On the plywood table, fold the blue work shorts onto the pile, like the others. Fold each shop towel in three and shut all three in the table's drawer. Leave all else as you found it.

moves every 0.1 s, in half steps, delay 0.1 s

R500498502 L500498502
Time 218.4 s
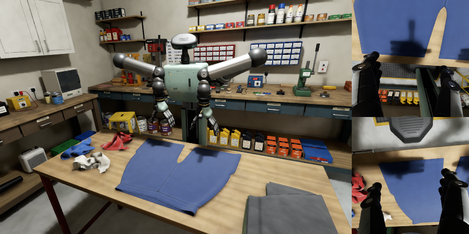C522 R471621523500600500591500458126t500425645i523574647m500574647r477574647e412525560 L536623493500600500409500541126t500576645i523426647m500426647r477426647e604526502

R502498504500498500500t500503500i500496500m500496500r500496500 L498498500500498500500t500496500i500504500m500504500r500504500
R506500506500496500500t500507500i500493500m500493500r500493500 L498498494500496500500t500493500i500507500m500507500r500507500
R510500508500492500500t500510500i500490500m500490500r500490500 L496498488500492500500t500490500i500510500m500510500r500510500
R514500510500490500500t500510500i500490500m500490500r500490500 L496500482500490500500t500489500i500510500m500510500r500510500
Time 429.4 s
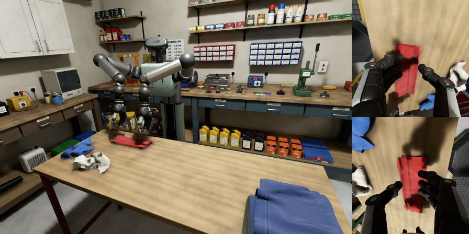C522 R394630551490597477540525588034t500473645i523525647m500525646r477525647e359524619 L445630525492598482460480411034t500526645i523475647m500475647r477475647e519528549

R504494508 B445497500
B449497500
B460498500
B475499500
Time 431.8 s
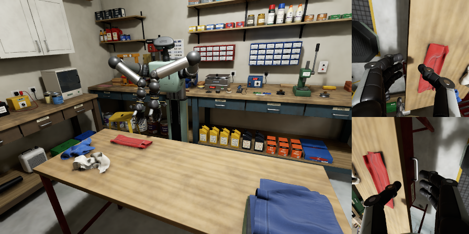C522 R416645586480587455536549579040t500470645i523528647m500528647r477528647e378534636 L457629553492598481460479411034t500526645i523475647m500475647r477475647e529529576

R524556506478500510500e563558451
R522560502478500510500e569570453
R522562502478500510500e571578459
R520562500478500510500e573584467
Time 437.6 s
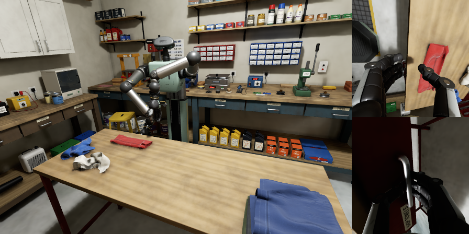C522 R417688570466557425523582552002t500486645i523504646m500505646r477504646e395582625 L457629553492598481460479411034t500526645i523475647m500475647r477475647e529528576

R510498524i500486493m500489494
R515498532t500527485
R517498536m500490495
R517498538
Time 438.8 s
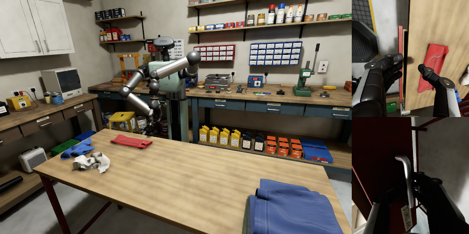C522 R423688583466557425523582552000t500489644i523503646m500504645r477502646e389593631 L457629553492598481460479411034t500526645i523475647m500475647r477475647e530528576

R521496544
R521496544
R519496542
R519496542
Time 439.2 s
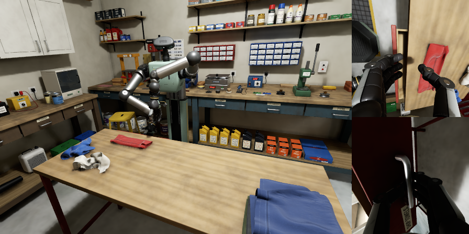C522 R426688590466557425523582552000t500489644i523503646m500504645r477502646e386601637 L457629553492598481460479411034t500526645i523475647m500475647r477475647e530528576

R521496542
R521496542
R521496544
R519496542
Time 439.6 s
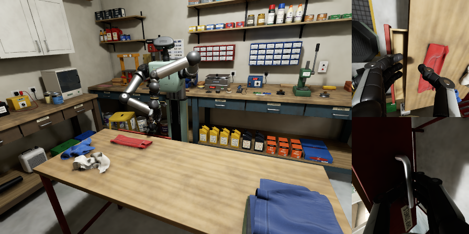C522 R428688595466557425523582552000t500489644i523503646m500504645r477502646e383609644 L457629553492598481460479411034t500526645i523475647m500475647r477475647e530528576

R519496542
R519496542
R521496542
R521496544
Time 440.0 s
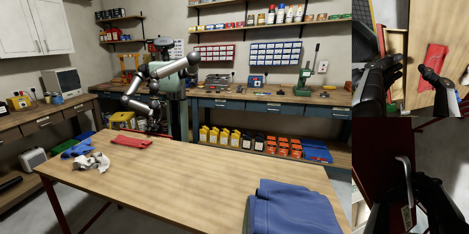C522 R431688601466557425523582552000t500489644i523503646m500504645r477502646e382616650 L457629553492598481460479411034t500526645i523475647m500475647r477475647e530528576

R521496544
R519496542
R519496542500500500500
R519496542
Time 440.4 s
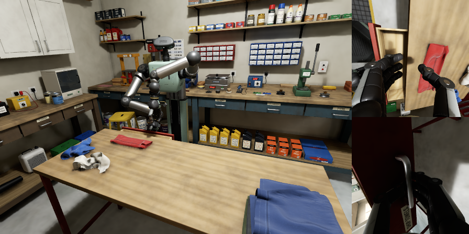C522 R434688607466557425523582552000t500489644i523503646m500504645r477502646e382620655 L457629553492598481460479411034t500526645i523475647m500475647r477475647e529528576

R519496542
R519496540
R517496536
R514496530
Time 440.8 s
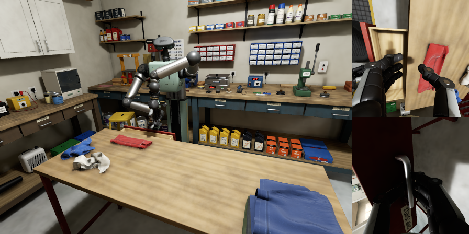C522 R436688613466557425523582552000t500489644i523503646m500504645r477502646e382624660 L457629553492598481460479411034t500526645i523475647m500475647r477475647e529528576

R512496526
R510496522
hold
hold
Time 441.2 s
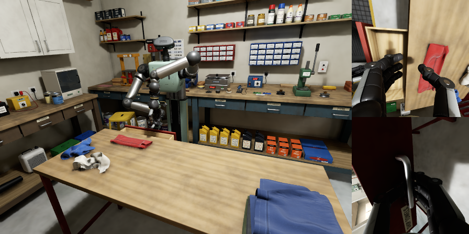C522 R437688615466557425523582552000t500489644i523503646m500504645r477502646e383626662 L457629553492598481460479411034t500526645i523475647m500475647r477475647e529528576

hold
R508496516
R510496520502500498500
R510496524
R512496526502498498500
R512496526
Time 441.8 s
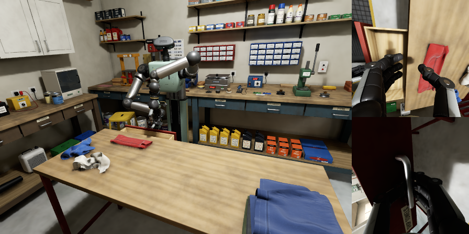C522 R438688616466558426524581553000t500489644i523503646m500504645r477502646e383627663 L457629553492598481460479411034t500526645i523475647m500475647r477475647e529528576

R512496526
R512496526502500498500
R510496526
R510496524
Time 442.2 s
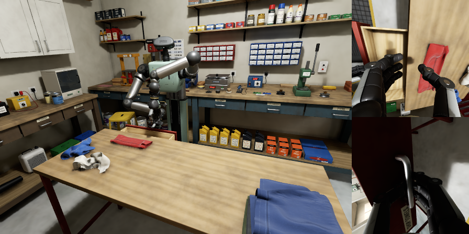C522 R439688618467559426524581554000t500489644i523503646m500504645r477502646e383628664 L457629553492598481460479411034t500526645i523475647m500475647r477475647e529528576

R510496524502498498500
R512496526
R512496526502500498500
R512496526
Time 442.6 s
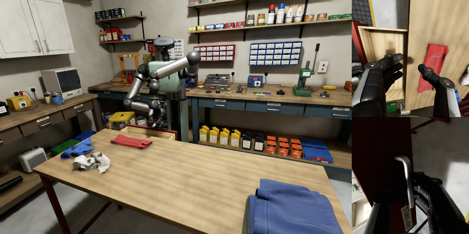C522 R440688620467560427525580555000t500489644i523502646m500504645r477502646e383628666 L457629553492598481460479411034t500526645i523475647m500475647r477475647e529528576

R512496526502500498500
R512496526
R510496526
R510496526502498498500
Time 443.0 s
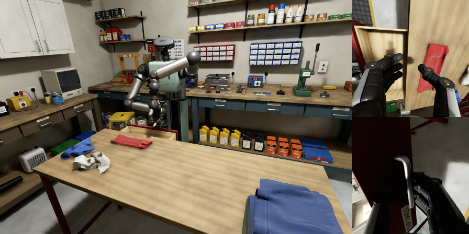C522 R441688623467561428526579555000t500489644i523502646m500504645r477502646e383630668 L457629553492598481460479411034t500526645i523475647m500475647r477475647e529528576

R512496526
R512496526
R512496526502500498500
R512496526
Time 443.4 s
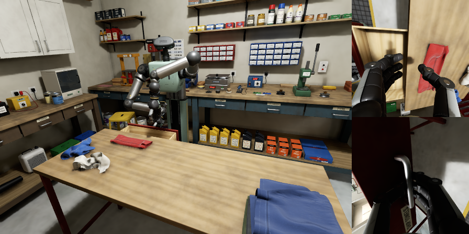C522 R442688625468562428526579556000t500489644i523502646m500504645r477502646e383630669 L457629553492598481460479411034t500526645i523475647m500475647r477475647e529528576

R510496526
R510496526502498500500
R512496526
R512496526502500498500
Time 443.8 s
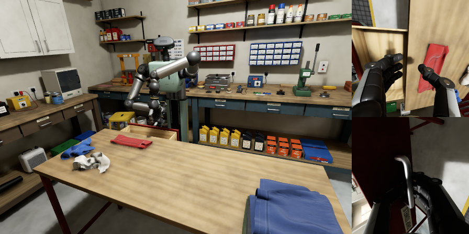C522 R443688627468563429526578557000t500489644i523502646m500504645r477502646e383631671 L457629553492598481460479411034t500526645i523475647m500475647r477475647e529528576

R510496524
R510496524502500498500
R512496526
R512496526502498498500
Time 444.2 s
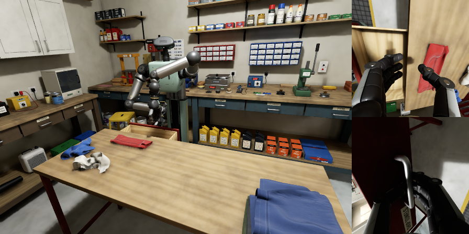C522 R444688630468564430527577558000t500489644i523502646m500504645r477502646e384632672 L457629553492598481460479411034t500526645i523475647m500475647r477475647e529528576

R512496526502498498500
R512496526
R512496526502500498500
R512496526
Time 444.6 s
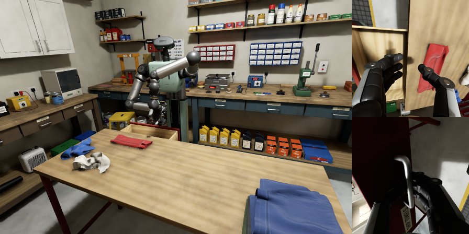C522 R445688632469564430527576559000t500489644i523502646m500504645r477502646e384633673 L457629553492598481460479411034t500526645i523475647m500475647r477475647e529528576

R510496526
R510496526502498498500
R510496524504498498500
R512496526
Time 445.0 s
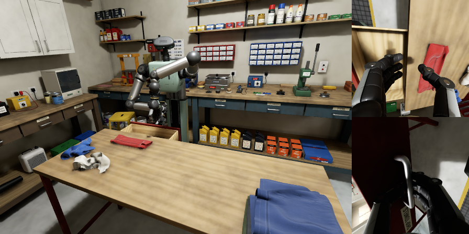C522 R446688634469565431528576559000t500489644i523502646m500504645r477502646e384634675 L457629553492598481460479411034t500526645i523475647m500475647r477475647e529528576

R512496526
R512494526502500498500
R510494524e500502502
R510496524e498500496
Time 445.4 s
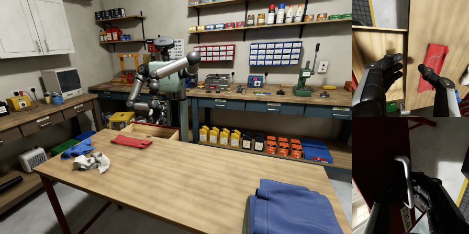C522 R447688637470567432528574561000t500490644i523502646m500504645r477502646e385635677 L457629553492598481460479411034t500526645i523475647m500475647r477475647e529528576

R512496526e500500498
R512494526502500498500e500500500
R512494526504500498500e500498498
R510496526e500498498
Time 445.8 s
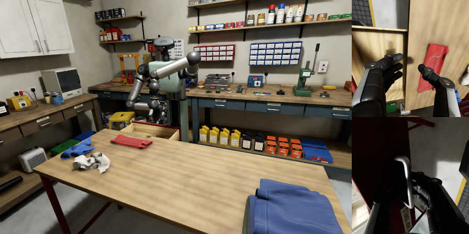C522 R448688639470567433528574561000t500490644i523502646m500504645r477502646e385635675 L457629553492598481460479411034t500526645i523475647m500475647r477475647e529529576

R510496526e500500498
R512494526502498498500e500500498
R510494526e500500498
R510496524e502498496
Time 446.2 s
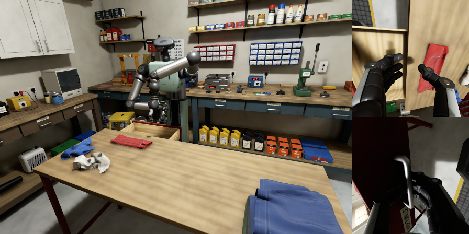C522 R449688641470568434529573562000t500490644i523502646m500504645r477502646e385634674 L457629553492598481460479411034t500526645i523475647m500475647r477475647e529529576

R510496524502500500500e502498496
R512494526e502498496
R512494526502498498500e500500496
R512496526e500498494
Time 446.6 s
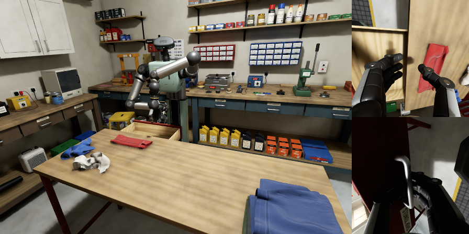C522 R450688643470569434529572563000t500490644i523502646m500504645r477502646e385633672 L457629553492598481460479411034t500526645i523475647m500475647r477475647e529528576

R510496526502500498500e502498494
R512494526e502498494
R510494524502500498500e502498492
R510494524502498498500e502498494
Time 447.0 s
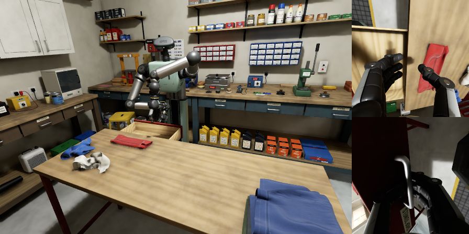C522 R451688646470570435529571564000t500490644i523502646m500504645r477502646e385633670 L457629553492598481460479411034t500526645i523475647m500475647r477475647e529529576

Re500500498
hold
hold
hold
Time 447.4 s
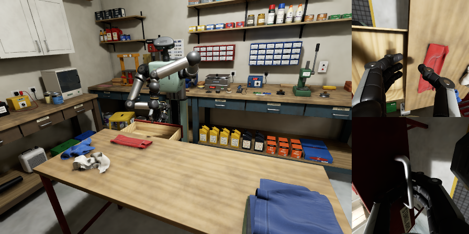C522 R452688647471571435529571564000t500490644i523502646m500504645r477502646e385632669 L457629553492598481460479411034t500526645i523475647m500475647r477475647e529529576

R504494510t500513494i500494497m500495498r500493497
R504494508t500499500i500499500m500499500r500499500
Ri500501500m500501500r500501500
hold
R502496506t500500499i500501499m500501499r500500499
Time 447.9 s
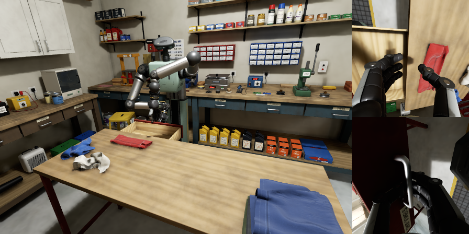C522 R452688647471571435529571564001t500487645i523504647m500505645r477504647e385632669 L457629553492598481460479411034t500526645i523475647m500475647r477475647e529529576

R502496504m500501499r500500499
Rt500497499i500504499m500505499r500504499
Rt500492499i500513499m500511500r500512499
Rt500488500i500515499m500515501r500515499
Rt500489500i500514500m500510501r500514500
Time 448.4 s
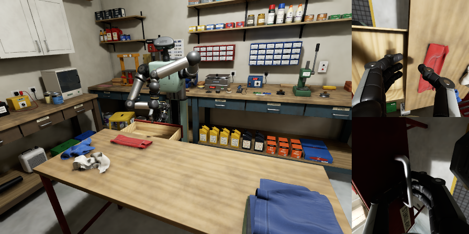C522 R452688648472571435529571565009t500483644i523509646m500511645r477509646e385632669 L457629553492598481460479411034t500526645i523475647m500475647r477475647e529529576

Rt500496501i500506501m500504501r500507501
Rt500501501r500502501
Rm500500501
Rt500503500
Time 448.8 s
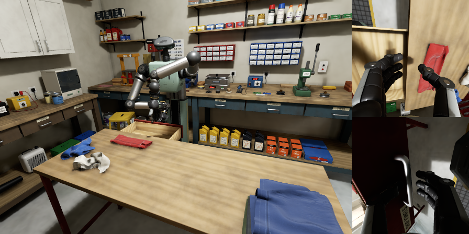C522 R452688648472571435529571565027t500475645i523521646m500520646r477521646e385632669 L457629553492598481460479411034t500526645i523475647m500475647r477475647e529529576

hold
hold
R500494506506500498500
R502488510510500496500
R502486512510502496500
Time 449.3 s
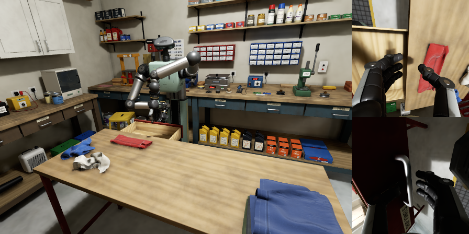C522 R452688648472572437530569566024t500478645i523520646m500520647r477521646e385632670 L457629553492598481460479411034t500526645i523475647m500475647r477475647e529529576

R502484510510502496500
R502484510510500496500
R502486510510500496500
R500492506506500498500
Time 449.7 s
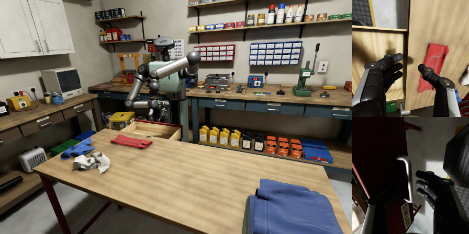C522 R453685650474578443532563571024t500478645i523520646m500520647r477520646e382633676 L457629553492598481460479411034t500526645i523475647m500475647r477475647e529529576

R500496502502500498500
hold
hold
hold
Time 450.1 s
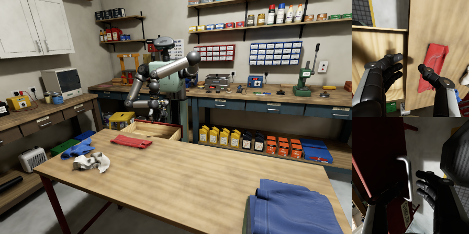C522 R453684651475580445533560573024t500478645i523520646m500520647r477520646e380634678 L457629553492598481460479411034t500526645i523475647m500475647r477475647e529529576

R500492502e500490498 L500490502e498492500
R500478502e500476500 L500476502e498478500
R502462502e500464500 L500460502e498464500
R502450504e498460504 L502448504e500458500
R500450502e498458504 L502448504e500458500
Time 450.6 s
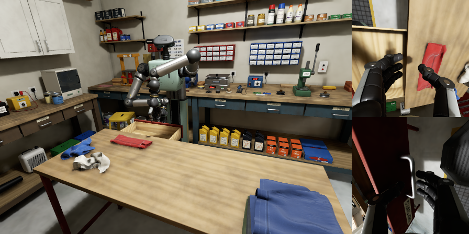C522 R453679651475580445533560573024t500478645i523520646m500520647r477520646e381629678 L457624553492598481460479411034t500526645i523475647m500475647r477475647e529524576

R498454502e498456502 L500452502e498458500
R500456502e498456500 L498456502e496458500
R500458502e500456498 L500458502e496460500
R500458500e498458500 L500456502e498460500
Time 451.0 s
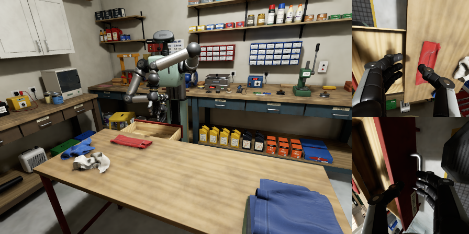C522 R453669651475580445534560573024t500478645i523520646m500520647r477520646e380620679 L457614553492598481460479411034t500526645i523475647m500475647r477475647e530514576

R500460500e498458500 L500458502e498462500
R500460502e500458500 L500460502e498462498
R500466502e500456496 L500466502e496464498
R500480502e500466494 L500480502e496476496
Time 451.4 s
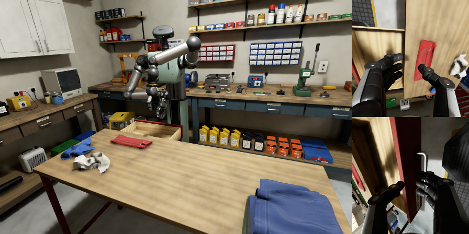C522 R453660651475580445533560573024t500478645i523520646m500520647r477520646e380611679 L457605553492598481460479411034t500526645i523475647m500475647r477475647e530506576

hold
L502500502
hold
hold
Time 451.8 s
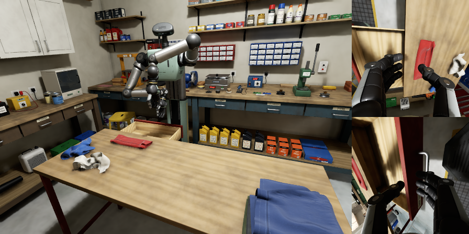C522 R453658651475580445533560573024t500478645i523520646m500520647r477520646e381607678 L457603553492598481460479411034t500526645i523475647m500475647r477475647e529503576

hold
R496496494502500500500t500496500i500504500m500504500r500504500 L500500504t500503500i500497500m500497500r500497500
R490492484504500498500t500493500i500507500m500508500r500507500 L500506504t500507500i500493500m500493500r500493500
R482488472506500498500t500490500i500510500m500510500r500510500 L500512504502500500500t500508500i500492500m500492500r500492500
